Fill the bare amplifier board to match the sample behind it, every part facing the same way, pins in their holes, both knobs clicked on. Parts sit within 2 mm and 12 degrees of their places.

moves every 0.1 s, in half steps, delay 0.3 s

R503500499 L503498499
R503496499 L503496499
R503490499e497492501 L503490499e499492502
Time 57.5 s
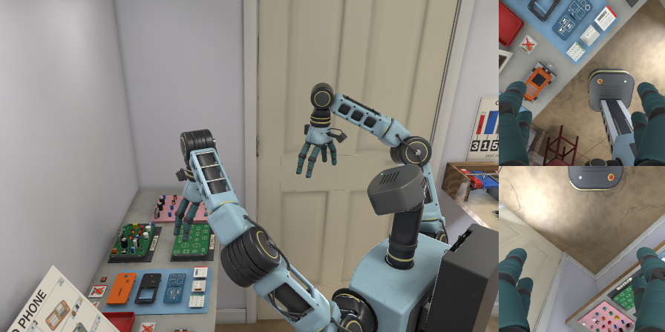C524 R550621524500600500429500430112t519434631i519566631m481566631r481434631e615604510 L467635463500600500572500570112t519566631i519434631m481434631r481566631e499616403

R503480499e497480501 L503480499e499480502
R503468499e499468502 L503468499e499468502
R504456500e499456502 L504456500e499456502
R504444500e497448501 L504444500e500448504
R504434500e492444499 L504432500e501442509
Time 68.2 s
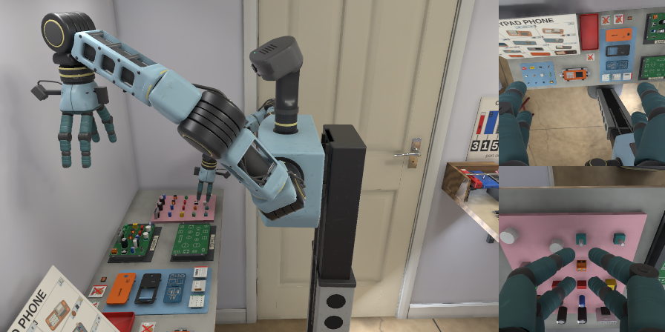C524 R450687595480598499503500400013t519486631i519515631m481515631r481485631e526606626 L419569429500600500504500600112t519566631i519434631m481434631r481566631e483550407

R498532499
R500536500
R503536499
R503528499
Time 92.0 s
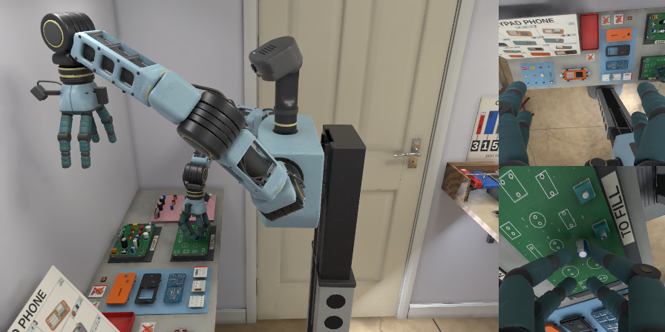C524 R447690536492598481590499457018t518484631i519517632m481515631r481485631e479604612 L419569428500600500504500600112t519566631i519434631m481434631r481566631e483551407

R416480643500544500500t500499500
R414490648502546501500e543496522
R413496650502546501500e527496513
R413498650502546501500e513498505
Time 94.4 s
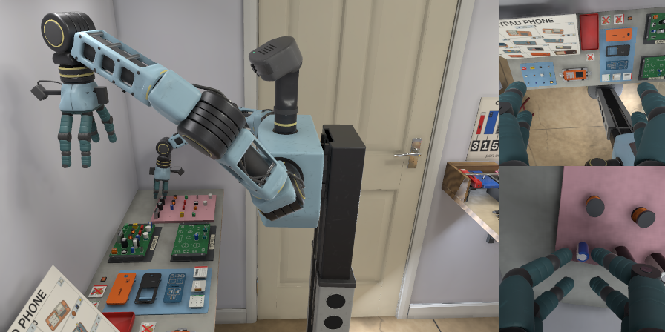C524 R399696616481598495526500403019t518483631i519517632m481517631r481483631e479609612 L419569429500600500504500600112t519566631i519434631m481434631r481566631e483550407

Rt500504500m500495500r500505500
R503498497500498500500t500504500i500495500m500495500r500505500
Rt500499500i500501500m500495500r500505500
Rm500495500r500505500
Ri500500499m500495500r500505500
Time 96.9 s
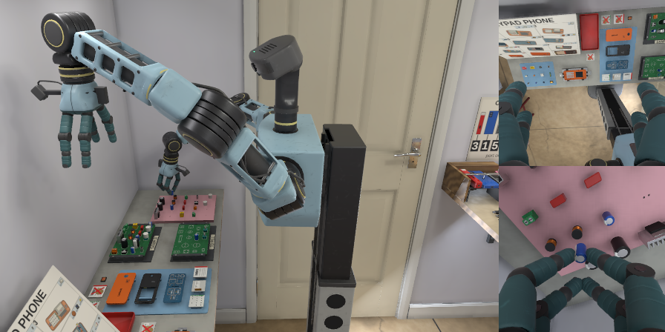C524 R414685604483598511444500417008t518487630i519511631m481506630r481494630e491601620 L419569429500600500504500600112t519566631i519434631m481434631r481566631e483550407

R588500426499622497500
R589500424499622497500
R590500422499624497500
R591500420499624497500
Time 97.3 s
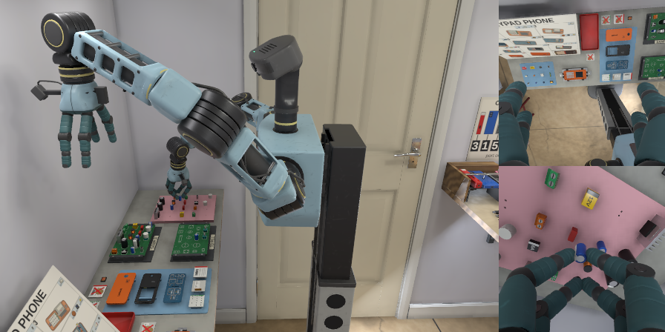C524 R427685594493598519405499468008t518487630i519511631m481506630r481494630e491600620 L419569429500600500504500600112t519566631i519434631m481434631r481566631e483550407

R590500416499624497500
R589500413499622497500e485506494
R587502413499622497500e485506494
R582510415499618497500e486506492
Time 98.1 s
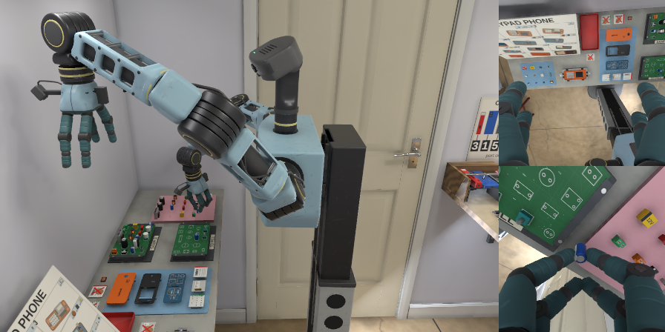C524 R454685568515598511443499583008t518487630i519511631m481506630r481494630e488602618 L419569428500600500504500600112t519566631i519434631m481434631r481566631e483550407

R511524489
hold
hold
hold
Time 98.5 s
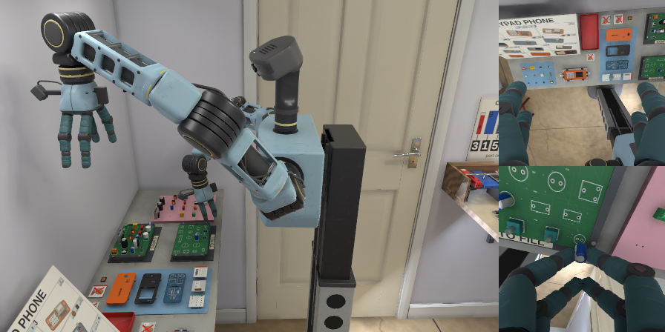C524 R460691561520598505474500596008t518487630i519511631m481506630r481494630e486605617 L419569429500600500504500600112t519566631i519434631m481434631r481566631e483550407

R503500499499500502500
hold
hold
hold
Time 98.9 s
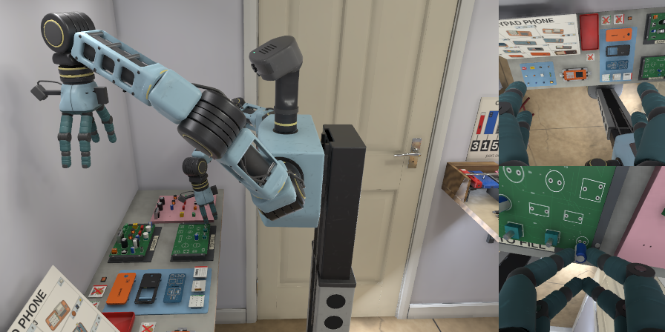C524 R460692561520598505474500597008t518487630i519511631m481506630r481494630e486605617 L419569429500600500504500600112t519566631i519434631m481434631r481566631e483550407

R502500501
R501500503500502500500
R501502503501504498500
R499504502
R499506502
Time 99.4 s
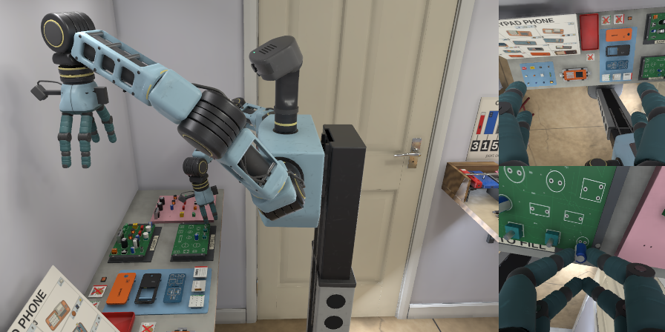C524 R460692561519598505475500597008t518487630i519511631m481506630r481494630e487605617 L419569429500600500504500600112t519566631i519434631m481434631r481566631e483550407

R500506500
hold
R503504499
R503504499
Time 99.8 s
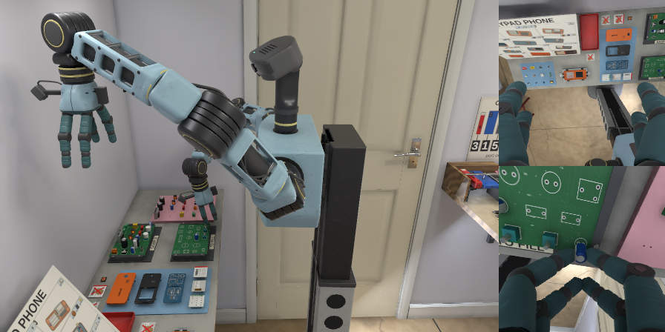C524 R460693562520598505476500597008t518487630i519511631m481506630r481494630e486605617 L419569429500600500504500600112t519566631i519434631m481434631r481566631e483550407

R502506501
R502506501
R502506501
R503506499
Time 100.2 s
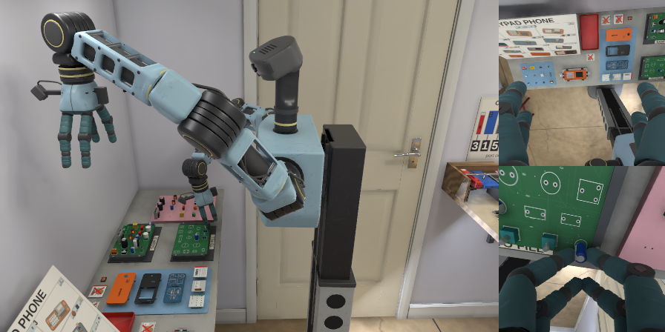C524 R460693562520598505476500597008t518487630i519511631m481506630r481494630e486606617 L419569429500600500504500600112t519566631i519434631m481434631r481566631e483550407

hold
hold
R502500501
hold
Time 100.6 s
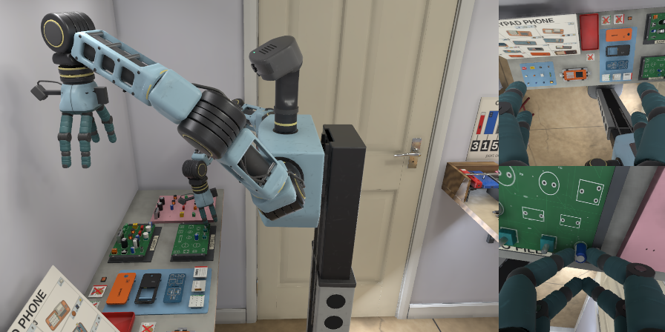C524 R460694562520598505476500597008t518487630i519511631m481506630r481494630e486606617 L419569429500600500504500600112t519566631i519434631m481434631r481566631e483550407

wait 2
Rt500505498i500491496m500493497r500507497
R502498501t500502500i500497499m500498499r500502499
Rt500499500i500501500m500501500r500499500
Rt500497500i500503500m500503500r500497500
R503494499t500495500i500505500m500505500r500495500
R503486499t500494500i500506500m500509500r500491500
R502472501t500497500m500509501r500491501
R498458504t500500501
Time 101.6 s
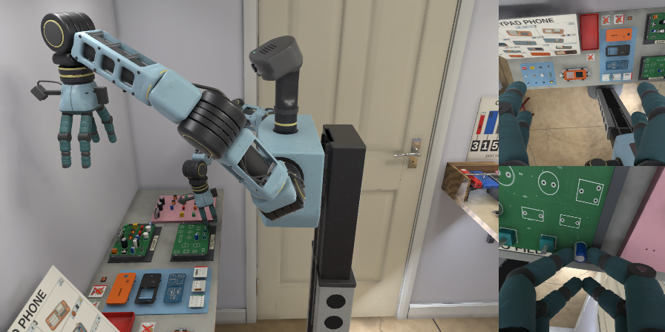C524 R460694562520598505476500597013t518484631i519513631m481508630r481492630e486606617 L419569429500600500504500600112t519566631i519434631m481434631r481566631e483550407

R490454524500502500500t500501500
R479458547500506500500t500501500m500502500r500498500
R460472581500510500500
R447484610500512500500m500501500r500499500
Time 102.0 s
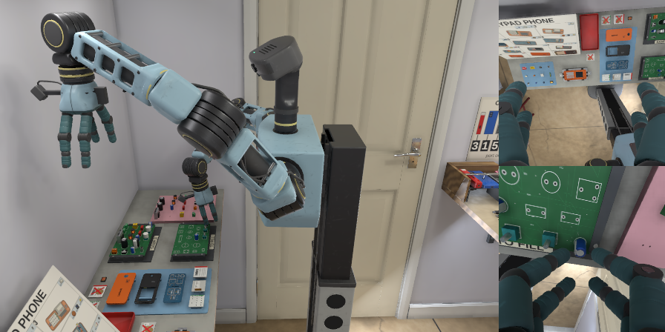C524 R459690562520598504476500597021t518481631i519518631m481517631r481483631e488605618 L419569429500600500504500600112t519566631i519434631m481434631r481566631e483550407

R436492631500514500500e536492517
R431496643502514501500e528492511
R431498647502514501500e515494506
R431498647502514501500e502498501
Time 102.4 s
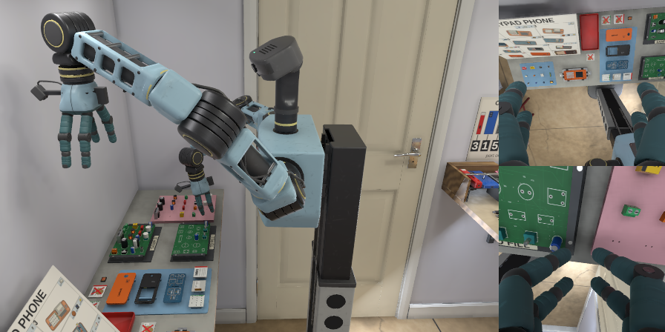C524 R453686574520598503481501598021t518481631i519518631m481518631r481482631e495603621 L419569428500600500504500600112t519566631i519434631m481434631r481566631e483550407

R432498645502514501500e489498495
R432500641502514501500
R441504623503512503500
R454510598503510503500
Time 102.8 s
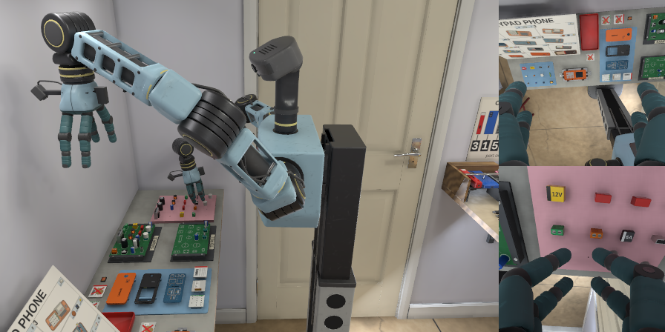C524 R442686597521598501489501599021t518481631i519519631m481518631r481482631e497603622 L419569429500600500504500600112t519566631i519434631m481434631r481566631e483550407

R470524563
R484538534
R494550515
R498552504
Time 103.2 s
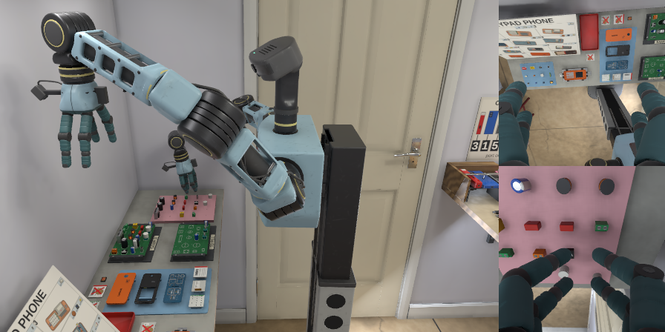C524 R433687615520598500496501600021t518481631i519519631m481518631r481482631e492603620 L419569429500600500505500600112t519566631i519434631m481434631r481566631e483550407

R500542500
R501528498
hold
hold
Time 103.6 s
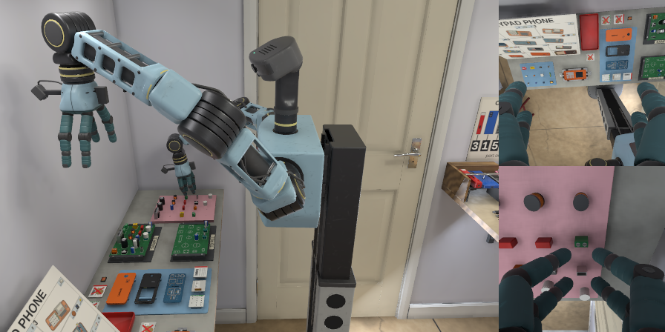C524 R432695618520598500496500600021t518481631i519519631m481518631r481482631e489606619 L419569429500600500504500600112t519566631i519434631m481434631r481566631e483550407

hold
hold
R503500497500502500500t500504500i500495500m500495500r500504500
R502502496
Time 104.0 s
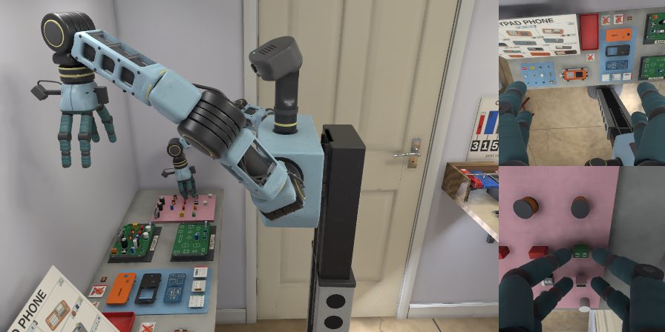C524 R432697618520598501496500600021t518481631i519519631m481518631r481482631e489607618 L419569429500600500504500600112t519566631i519434631m481434631r481566631e483550407

Rt500504500r500504500
Rt500505500i500495500m500495500r500504500
R503500499t500499500i500501500m500495500r500504500
R503500499t500499500r500504500
Ri500500499m500495500r500504500
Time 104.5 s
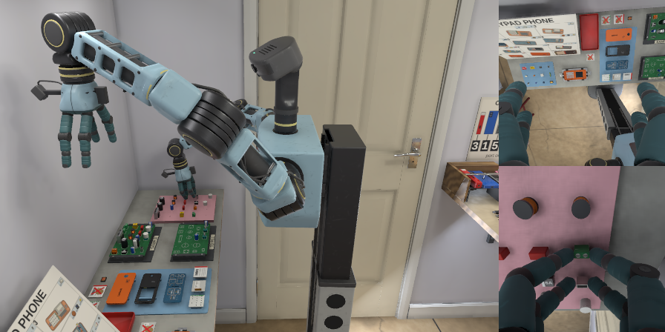C524 R431697618520598500497500600014t518485631i519515631m481513631r481486631e489607618 L419569429500600500504500600112t519566631i519434631m481434631r481566631e483550407

Rm500495500r500504500
Rm500495500r500504500
Rr500504500
Rt500501500i500499500m500499500r500501500
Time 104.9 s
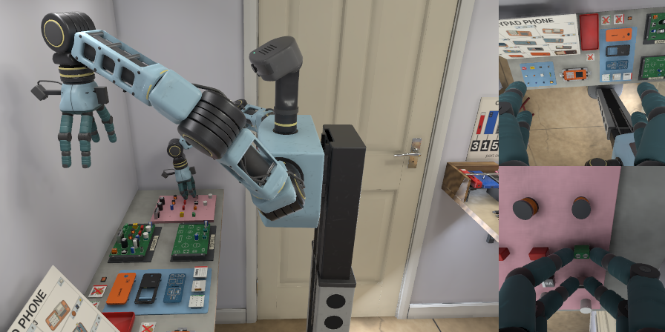C524 R432697618520598500497500600015t518484631i519516631m481508631r481490631e489607618 L419569429500600500504500600112t519566631i519434631m481434631r481566631e483550407

Rt500505498i500494498m500494497r500506497
R503494499t500508497i500489496m500489494r500511495
R503486499t500508497i500488496m500488494r500511495
R503470499m500489495
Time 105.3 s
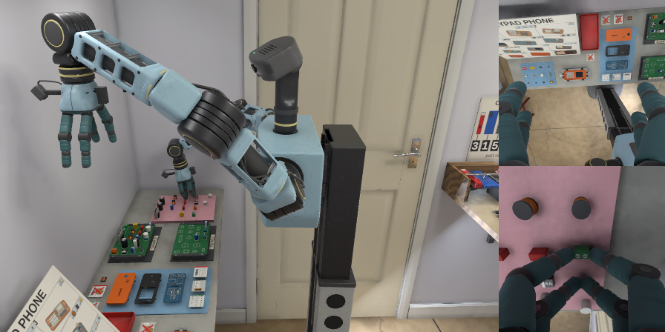C524 R432697618520598500497500600014t518485631i519515631m481506631r481492631e489607618 L419569429500600500504500600112t519566631i519434631m481434631r481566631e483550407

R502454496500494500500r500510495
R503448488500478500500
R503452477500456500500e509478506
R504466463500428500500
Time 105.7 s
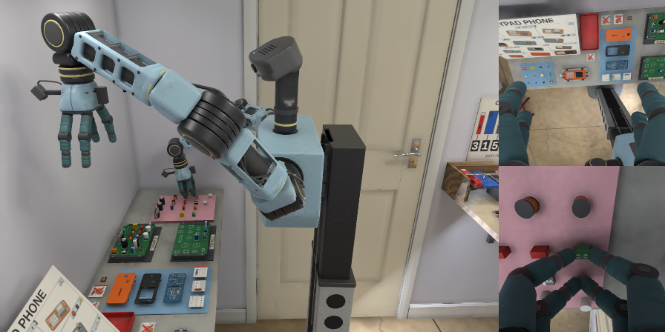C524 R432694618520598501497500600011t518486630i519514631m481505631r481493631e490606619 L419569429500600500504500600112t519566631i519434631m481434631r481566631e483550407

R505480450501404498500
R503490441501390498500
R500494435501382498500
R500496431500380500500e494492500
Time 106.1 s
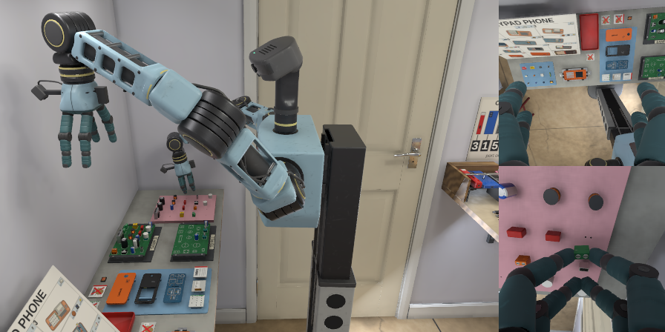C524 R432688614518598507466500594011t518486630i519514631m481505631r481493631e492603620 L419569429500600500504500600112t519566631i519434631m481434631r481566631e483550407

R499498428500380500500e491492496
R498498426500380500500e489492495
R495498422498380499500e487494495
R496500420498380499500e488496493
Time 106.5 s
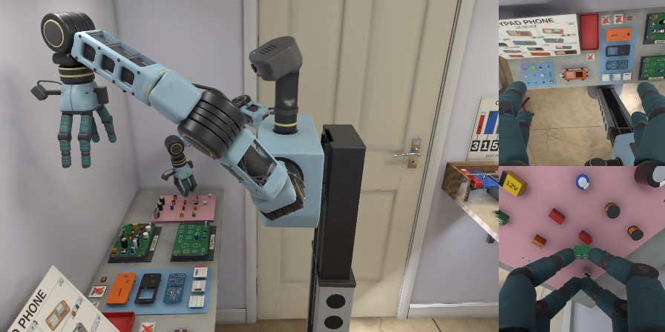C524 R431687605512598516421500562011t518486630i519514631m481505631r481493631e491602620 L419569429500600500504500600112t519566631i519434631m481434631r481566631e483550407

R494498420498380499500e486496492
R495498416500380500500e484496491
R496498414500380500500e482496491
R497500412500380500500e482496491
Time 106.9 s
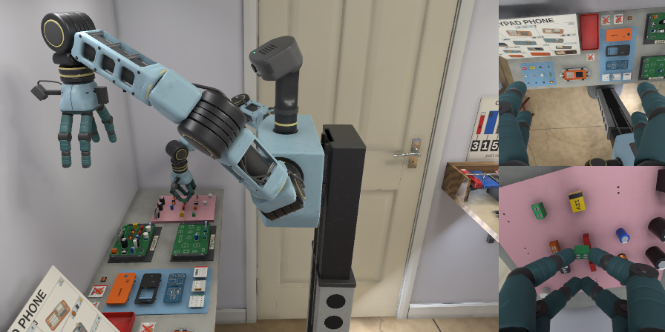C524 R430688594501598520400500502011t518486630i519514631m481505631r481493631e489602619 L419569429500600500504500600112t519566631i519434631m481434631r481566631e483550407

R498500410498378499500e477496486
R498498409498378499500
R501500408498380499500
R505504409499384502500
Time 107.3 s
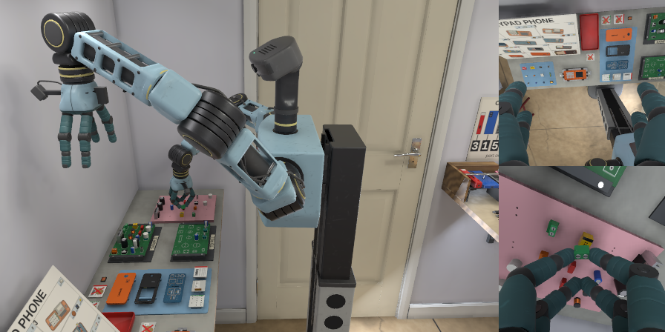C524 R429687580488598517419500442011t518486630i519514631m481505631r481493631e487601617 L419569429500600500504500600112t519566631i519434631m481434631r481566631e483550407

R505510418499392502500
R507520436500414500500
R505526457498440499500e477502482
R503526476
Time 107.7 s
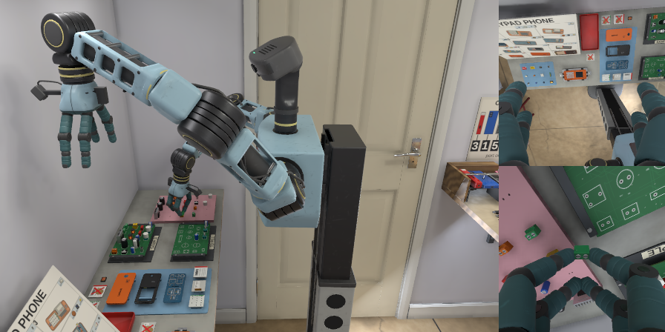C524 R428688566481598506470500405011t518486630i519514631m481505631r481493631e483601615 L419569429500600500504500600112t519566631i519434631m481434631r481566631e483550407

R502518490
R502510496499494502500
hold
hold
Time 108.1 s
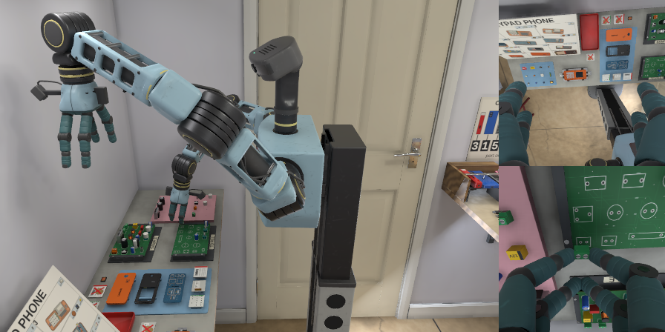C524 R429692559481598500502500400011t518486630i519514631m481505631r481493631e480601613 L419569428500600500504500600112t519566631i519434631m481434631r481566631e483550407

hold
hold
R502500501498500499500
R504500502496500500500
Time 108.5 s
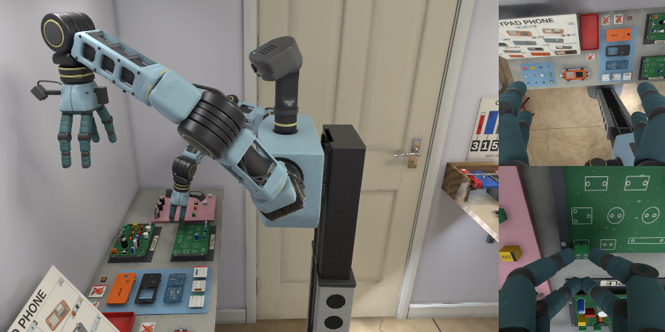C524 R429693559480598499503500400011t518486630i519514631m481505631r481493631e480601613 L419569429500600500504500600112t519566631i519434631m481434631r481566631e483550407

R504502502495498502500
R504502502495498502500
R504504502
R503504499
R503506499t500506498i500488495
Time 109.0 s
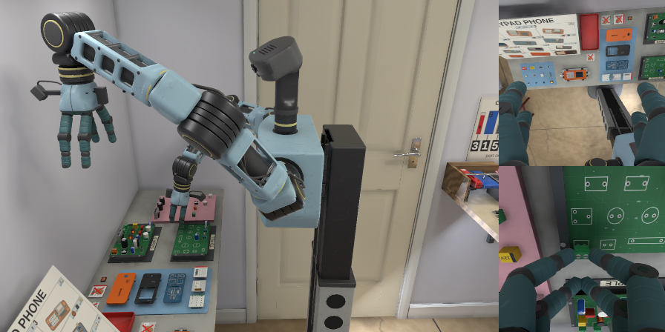C524 R429693559480598497504498400011t518486630i519514631m481505631r481493631e481602614 L419569428500600500504500600112t519566631i519434631m481434631r481566631e483550407

hold
R503506499
R502504501
R502506501
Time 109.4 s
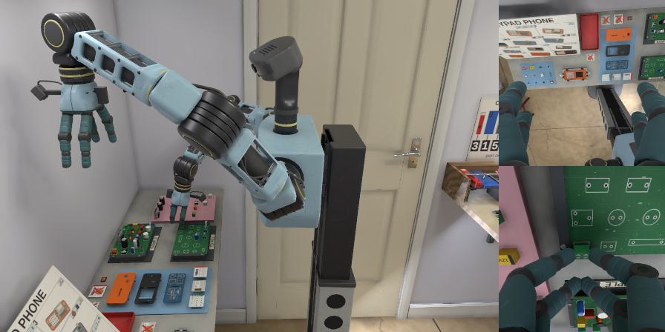C524 R429694559479598496504497400011t518486630i519514631m481505631r481493631e481602614 L419569428500600500504500600112t519566631i519434631m481434631r481566631e483550407

R502506501
hold
R502498501
hold
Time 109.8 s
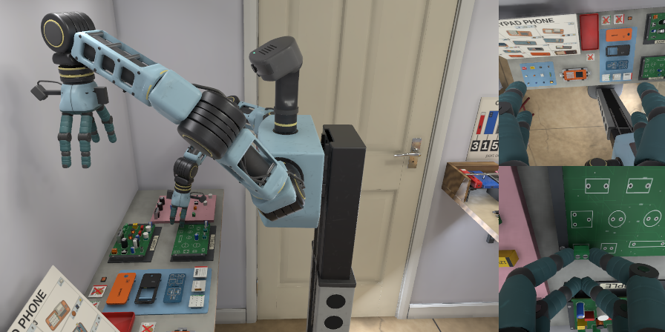C524 R429694559479598496504497400011t518486630i519513630m481505631r481493631e481603614 L419569428500600500504500600112t519566631i519434631m481434631r481566631e483550407

hold
hold
hold
hold
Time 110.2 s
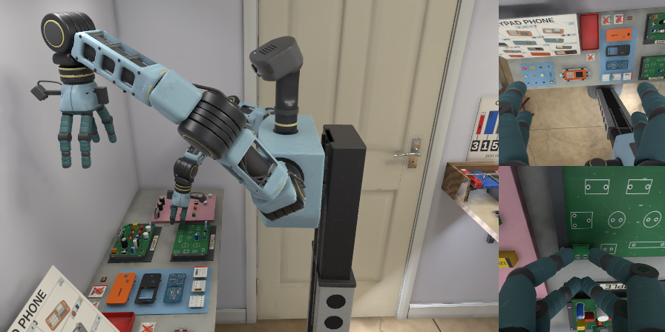C524 R429694559480598496504497400011t518486630i519513630m481505631r481493631e481603614 L419569428500600500504500600112t519566631i519434631m481434631r481566631e483550407

R500500500t500508497i500486494m500486493r500513493
R500502500502500501500t500509497i500485493m500485492r500514493
R500504500503500499500
R501506498r500514493
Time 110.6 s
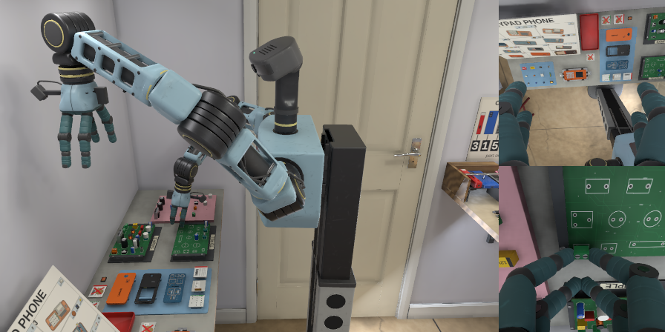C524 R429694559479598496504497400011t518486630i519513630m481505631r481493631e481602614 L419569428500600500504500600112t519566631i519434631m481434631r481566631e483550407

R503506499
R502506501
R502506501
hold
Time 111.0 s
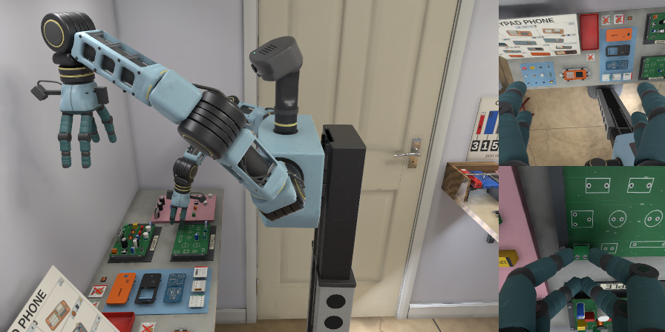C524 R429695559480598497504498400011t518486630i519513630m481504631r481493630e480603613 L419569428500600500504500600112t519566631i519434631m481434631r481566631e483550407

hold
R502500501
hold
hold
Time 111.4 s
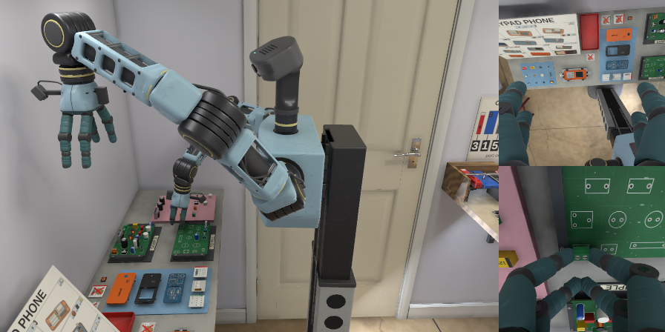C524 R429695559480598497504498400011t518486630i519513630m481504631r481493630e480603613 L419569428500600500504500600112t519566631i519434631m481434631r481566631e483550407

hold
hold
hold
hold
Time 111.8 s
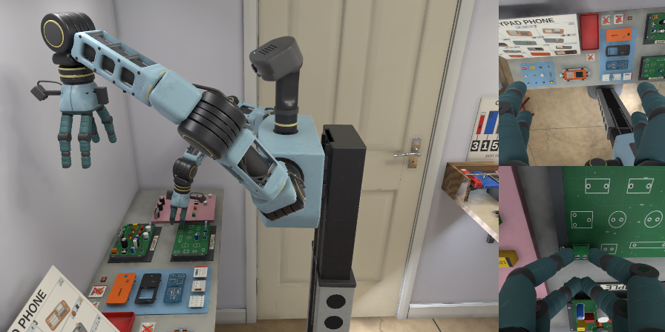C524 R429695559480598497504498400011t518486631i519513630m481504631r481493630e480603613 L419569428500600500504500600112t519566631i519434631m481434631r481566631e483550407

R500502500502502501500
hold
R500504500
R502506501
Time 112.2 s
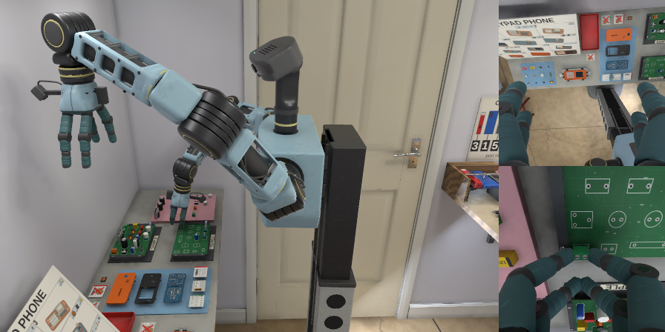C524 R429695559480598497504498400011t518486631i519513630m481504631r481493630e480603613 L419569428500600500504500600112t519566631i519434631m481434631r481566631e483550407

hold
R502508501
hold
R502506501
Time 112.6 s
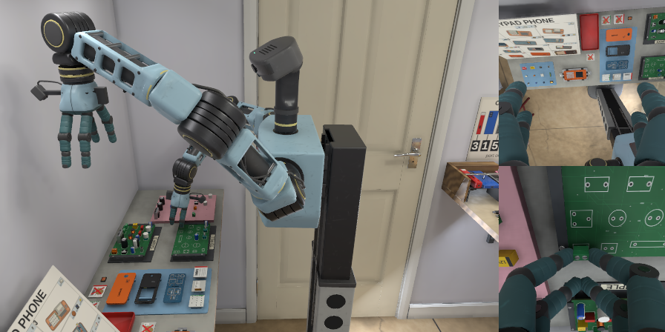C524 R429695559480598498503499400011t518486631i519513630m481504631r481493630e480603613 L419569428500600500504500600112t519566631i519434631m481434631r481566631e483550407

hold
hold
R502504501501500503500
R504500502502502505500
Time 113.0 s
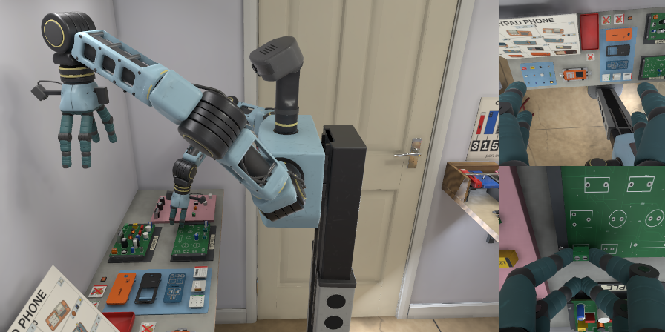C524 R429695559480598498503499400011t518486631i519513630m481504631r481493630e479603613 L419569428500600500504500600112t519566631i519434631m481434631r481566631e483550407

R504498500503504510500
hold
R502502501
hold
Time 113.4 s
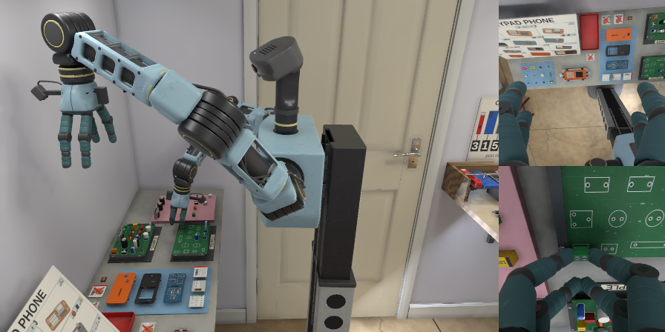C524 R429695559479598499503500400011t518486631i519513630m481504631r481493630e480603613 L419569428500600500504500600112t519566631i519434631m481434631r481566631e483550407

R502504501
R502506501
hold
R502506501
